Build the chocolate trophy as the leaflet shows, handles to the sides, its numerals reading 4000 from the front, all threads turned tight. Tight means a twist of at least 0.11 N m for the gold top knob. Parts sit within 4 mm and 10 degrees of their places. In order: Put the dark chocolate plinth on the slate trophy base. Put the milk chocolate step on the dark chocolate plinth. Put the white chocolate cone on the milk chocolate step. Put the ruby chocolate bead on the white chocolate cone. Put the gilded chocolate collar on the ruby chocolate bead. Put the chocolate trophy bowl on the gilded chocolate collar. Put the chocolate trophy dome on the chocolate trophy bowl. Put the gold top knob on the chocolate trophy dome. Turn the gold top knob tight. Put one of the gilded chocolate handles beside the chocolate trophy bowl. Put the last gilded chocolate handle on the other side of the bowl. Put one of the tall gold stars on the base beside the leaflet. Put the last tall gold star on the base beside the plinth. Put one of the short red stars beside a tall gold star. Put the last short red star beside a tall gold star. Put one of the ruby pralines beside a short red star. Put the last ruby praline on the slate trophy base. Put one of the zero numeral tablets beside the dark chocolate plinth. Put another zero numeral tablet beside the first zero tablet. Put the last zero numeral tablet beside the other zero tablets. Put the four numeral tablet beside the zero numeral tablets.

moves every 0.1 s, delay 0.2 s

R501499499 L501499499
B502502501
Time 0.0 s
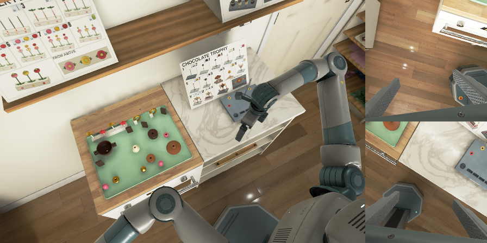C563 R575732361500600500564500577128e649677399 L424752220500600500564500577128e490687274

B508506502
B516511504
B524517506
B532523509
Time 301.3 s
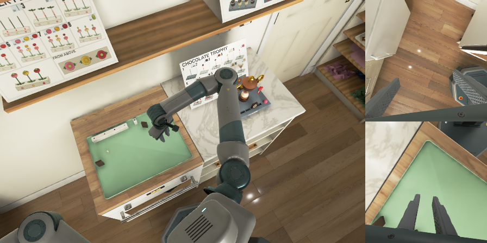C563 R477776368505600503443505418030e549705406 L340752195500600500553500585128e398687257

R455500483500478494500
R455500483500478494500
R454500483499478494500
R454500483499478494500
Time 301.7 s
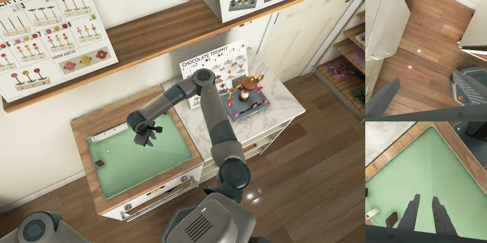C563 R460776363512599506469509405030e525703403 L340752195500600500553500585128e398687257

R454500483499478494500
R455500483499478494500
R455500483498478494500
R455500483498478494500
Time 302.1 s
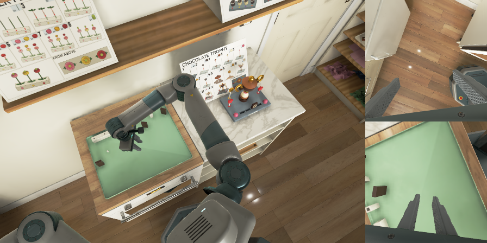C563 R444777357518598508496509400030e504704396 L340752195500600500553500585128e398687257

R452500483498478493500
R448500482498479493500
R443501480498482494500
R441501479498486496500
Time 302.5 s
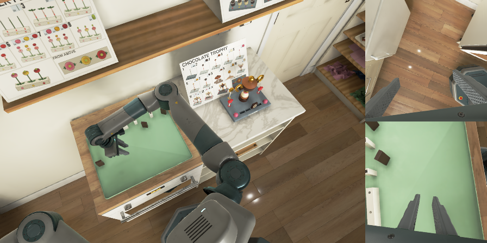C563 R427777352524596511524505403030e485704385 L340752195500600500553500585128e398687257

R442501479499491498500
R446501480500495500500
R455501484
R465500488
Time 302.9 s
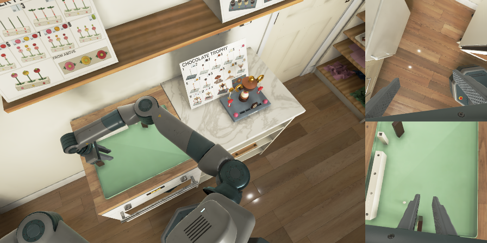C563 R406777345529595512541499409030e466705367 L340752195500600500553500585128e398687257

R480500494
R492499498
R499499501
R501499501500500501500
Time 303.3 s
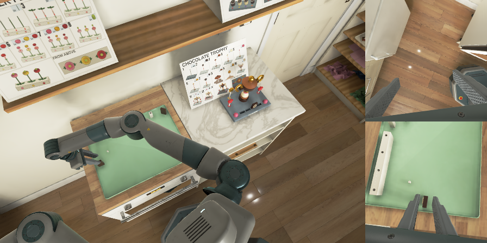C563 R392778340529595513543499410030e456706352 L340752194500600500553500585128e398687257

hold
hold
hold
hold
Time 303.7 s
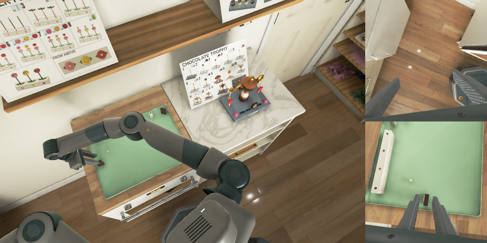C563 R392778340528595513543500410030e455706352 L340752195500600500553500585128e398687257

R503499501
hold
R503499501
hold
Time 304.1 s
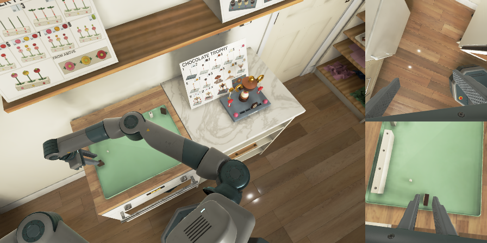C563 R392778340528595513543500410030e456706352 L340752194500600500553500585128e398687257

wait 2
R502505500
R503512499
R503518499
R502520499
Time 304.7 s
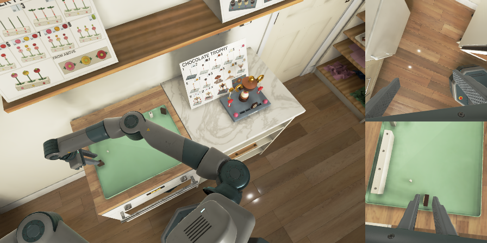C563 R392778340528595513543500410030e456706352 L340752194500600500553500585128e398687257

R502519499
R502516499
R502509500
hold
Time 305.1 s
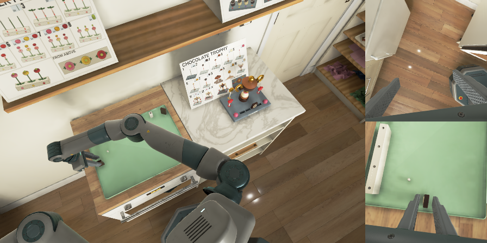C563 R392785340528595513543500410030e456710352 L340752194500600500553500585128e398687257

hold
R502499500500500500493
hold
R502499500500500500493
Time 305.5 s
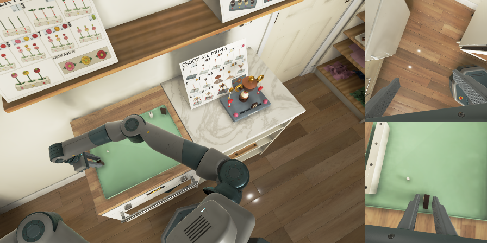C563 R392788340528595513543500410030e456711352 L340752194500600500553500585128e398687257

hold
R502499500500500500493
hold
R502499500500500500496
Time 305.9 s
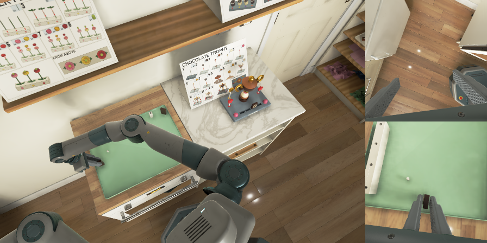C563 R392788340528595513543500410018e456711351 L340752194500600500553500585128e398687257

hold
R502499500500500500496
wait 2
R501491500
R503484500
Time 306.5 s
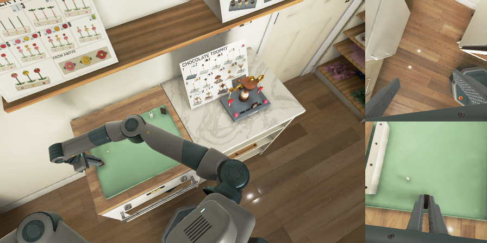C563 R392788340528595514543500410011e455711351 L340752194500600500553500585128e398687257

R509477502
R519477505
R533480509499501500500
R546485512499503500500e529489544
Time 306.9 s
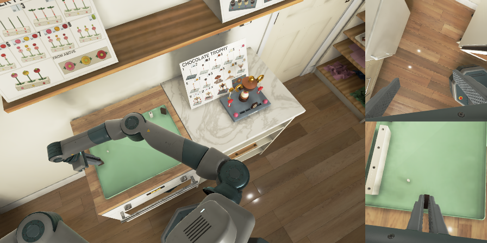C563 R393783340528595514543500410011e456709353 L340752194500600500553500585128e398687257

R558490514499508500500e537483548 Le499503499
R565493515499512499500e540484548
R567495514498517498500e545490547
R566497513498521498500
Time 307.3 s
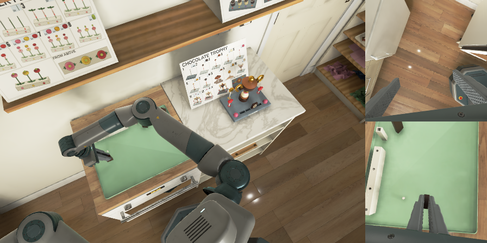C563 R409778344528595512539501408011e466704368 L340752195500600500553500585128e398687257

R563498513498523498500
R561498512498524498500
R559498512498524498500
R559498511498524498500
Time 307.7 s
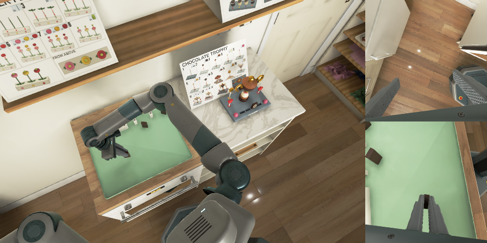C563 R432777348530595504515499401011e484701384 L340752195500600500553500585128e398687256

R558498511498524498500
R558498511498524498500
R557499511498524499500
R557498512498524499500
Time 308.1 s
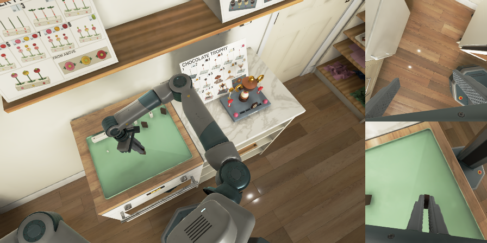C563 R452777352531595492486497401011e503701396 L340752195500600500553500585128e398687256

R557498512498524499500e567501518
R557498512498524499500e570501514
R556498511498524499500e572505510
R556499511499523499500
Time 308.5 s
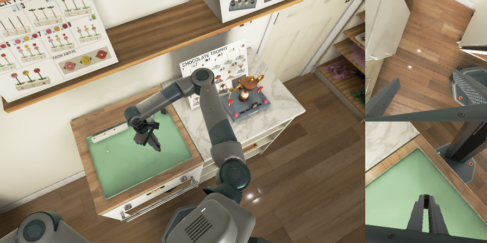C563 R472776356528594482458495409011e527702404 L340752195500600500553500585128e398687256

R555498512499523499500
R555498513499523500500
R554498513498523500500
R554498513498523500500
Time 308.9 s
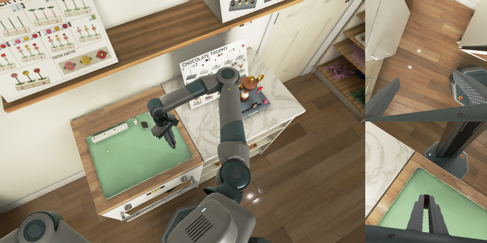C563 R492776361521594473434493425011e554704406 L340752195500600500553500585128e398687256

R554498514498523500500
R554498515499523500500
R553498516499523500500
R553498516499523500500
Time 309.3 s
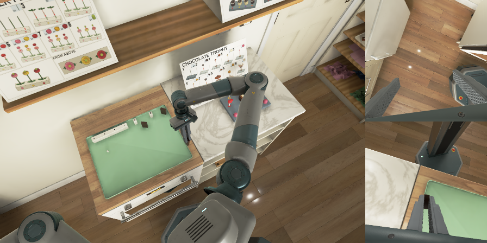C563 R511776366511593466415491448011e584705400 L340752195500600500553500585128e398687256

R552498517499523500500
R552498518499523501500
R552498518499523501500e558503452
R552498519499524501500e552504451
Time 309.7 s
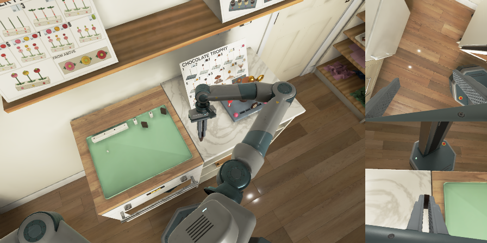C563 R530776372500593463404490474011e611706387 L340752195500600500553500585128e398687256

R552498519500523500500e547504451
R552498519500523500500e542502451
R552499519500523500500e537502452
R553498520500523501500e532502453
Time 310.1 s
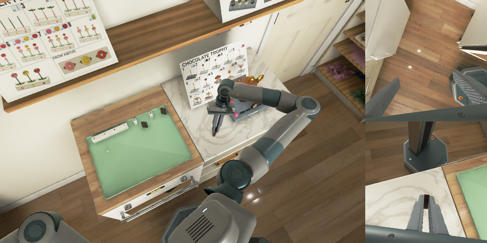C563 R548775379488592463401488503011e631707368 L340752195500600500553500585128e398687256

R553498521500523501500e526503457
R553498521500523501500e522502460
R552498521500523501500e519503462
R552498521500523501500e516503465
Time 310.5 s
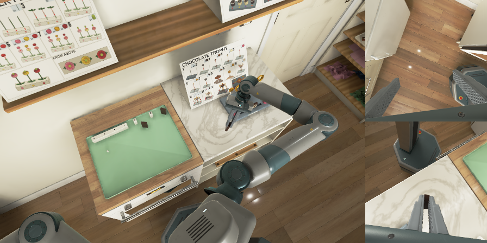C563 R567775386476592468406487531011e643708351 L340752195500600500553500585128e398688256

R552498522500523501500
R553499522501524500500
R553499523501524500500e509501476
R552499524501523501500e507503480
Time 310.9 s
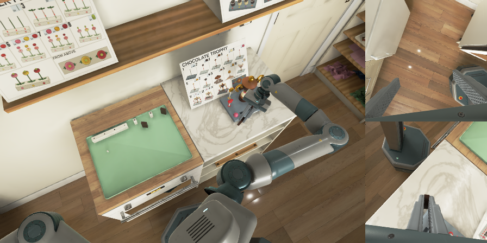C563 R585775394466591475419485556011e649709337 L340752195500600500553500585128e398687256

R553499526501523501500e505504485
R553499529501523501500e502503493
R555500533501521500500e499503503
R551502538501517500500
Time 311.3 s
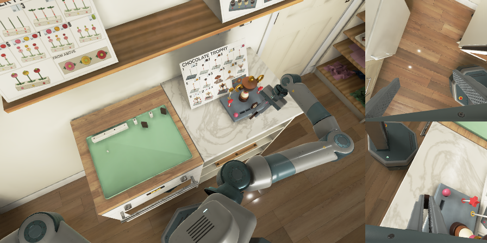C563 R604775403460591487438484577011e652710330 L340752195500600500553500585128e398687256

R536506544501512500500
R516508547501508499500
R499508543
R491507534e485505533
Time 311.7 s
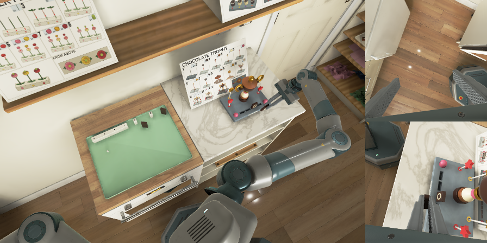C563 R620776417456590495455483588011e650711333 L340752195500600500553500585128e398687256

R491504520e490505521
hold
hold
hold
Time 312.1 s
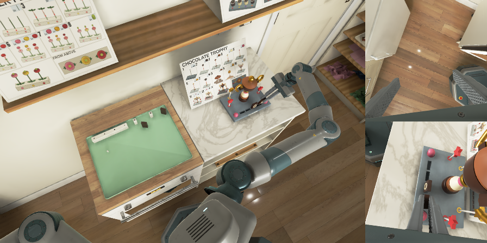C563 R618779428458590496457483589011e646712345 L340752195500600500553500585128e398687256

hold
hold
hold
hold
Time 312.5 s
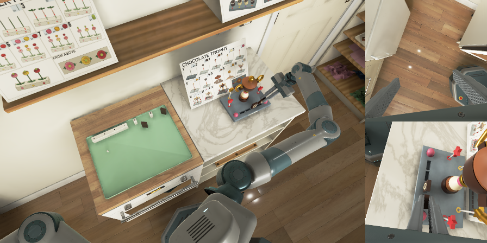C563 R618779428458591497457483589011e645712345 L340752195500600500553500585128e398687256

R499498498
hold
hold
hold
R500502498
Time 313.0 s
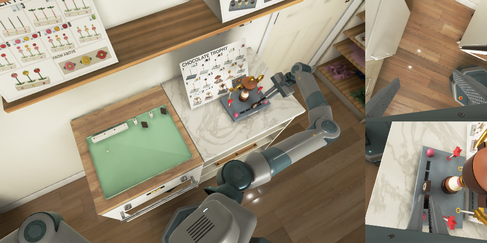C563 R618778428458591497457483589011e645712345 L340752195500600500553500585128e398687256

R501505498
R501507498
R501507498500501501500
R500506498
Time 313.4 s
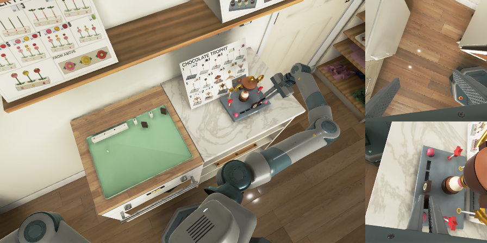C563 R618780428458591497457483589011e645712345 L340752195500600500553500585128e398687256

R500504498
R500503498
hold
R501501499
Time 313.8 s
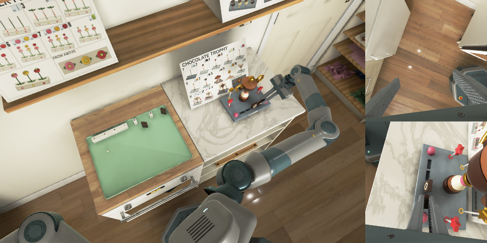C563 R618782428457590497458483589011e645713345 L340752195500600500553500585128e398687256

R502500499
R503500498
R503500497
R502501498499500498500
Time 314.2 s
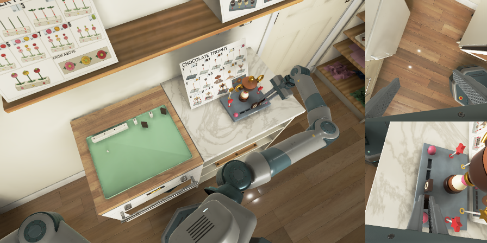C563 R618783428457590497458483589011e645714345 L340752195500600500553500585128e398687256

R501502499498500496500
R499504499495500493500
R498506500494501492500
R497507500494501492500
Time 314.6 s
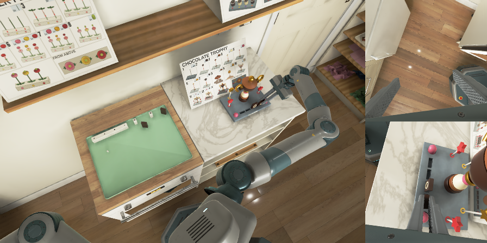C563 R618784428459591496457485589011e645713345 L340752195500600500553500585128e398687256

R498507500494500493500
R499504499496500495500
hold
hold
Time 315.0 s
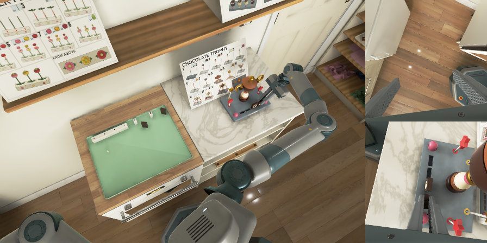C563 R617786429467594490457495590011e643710350 L340752195500600500553500585128e398687256

hold
R501500498500500500510
R501500498500500500509
hold
